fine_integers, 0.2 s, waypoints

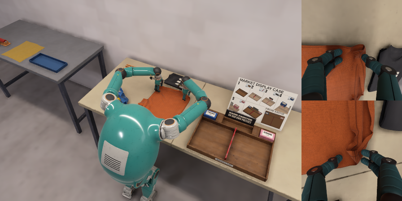R 657 -126 827, 26 0 -97, 97 2 26, 45, tips 0 -32 145, 12 31 146, -12 30 146. L 649 130 827, 25 0 -97, 97 0 25, 46, tips 0 33 146, 12 -31 147, -12 -31 147. Base. Camera -698 -549 2176, 61 35 -71, 49 -87 -1
65662,-12562,82742,20616,20992,2686,4503,0,-3158,14507,1152,3064,14620,-1151,3045,14637,64881,12985,82708,20867,20859,2728,4628,0,3261,14574,1152,-3075,14655,-1152,-3079,14655,0,0,0

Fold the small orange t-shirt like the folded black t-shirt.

65663,-12550,82751,20620,20996,2686,4445,0,-3058,14507,1151,3101,14627,-1152,2945,14637,64981,12985,82708,20866,20862,2728,4433,0,3061,14574,1152,-2975,14655,-1151,-2979,14655,-17,0,0
